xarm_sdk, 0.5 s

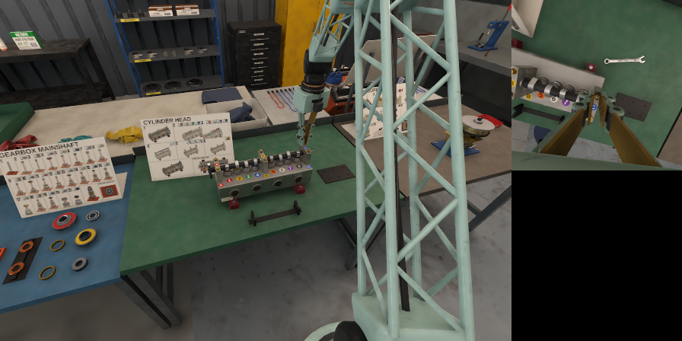R 820 -258 1013, 0 0 -100, 17 -99 0, 12. Base. Head -16 43. Camera 60 187 1621, 70 -20 -68, -28 -96 0
arm.set_servo_cartesian([819.8, -258.2, 1013.3, 180.0, 0.3, 9.8])
arm.set_gripper_position(56)
base.move(0.0, 0.0, 0.0)
head.move(-16.0, 43.1)

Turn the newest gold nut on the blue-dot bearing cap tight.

arm.set_servo_cartesian([819.8, -258.3, 1013.4, 180.0, 0.3, 9.4])
arm.set_gripper_position(129)
base.move(0.0, 0.1, 0.0)
